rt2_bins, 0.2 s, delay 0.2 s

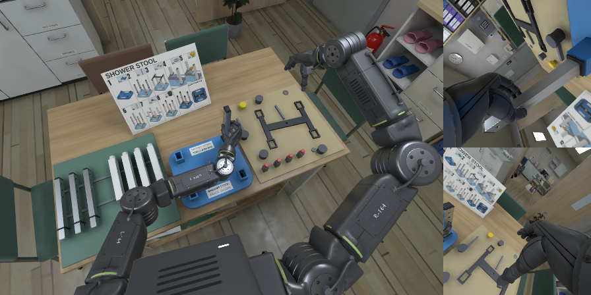R 595 -400 1149, 0 0 -100, 99 16 0, 81, tips 13 -10 103, 18 89 104, 3 90 105, -11 90 102, -24 88 86. L 609 -185 927, 98 17 -5, -18 98 -3, 20, tips 12 -24 104, 20 -56 105, 5 -57 105, -9 -36 47, -18 -35 42. Base. Camera 130 -31 1683, 45 -13 -88, -24 -97 2

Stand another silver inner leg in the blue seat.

0 128 128 128 128 128 128 0 128 128 128 128 128 128 128 128 128 128 128 128 128 128 128 109 141 137 126 138 128 153 129 126 128 128 128 128 128 128 128 129 130 130 128 129 130 128 128 128
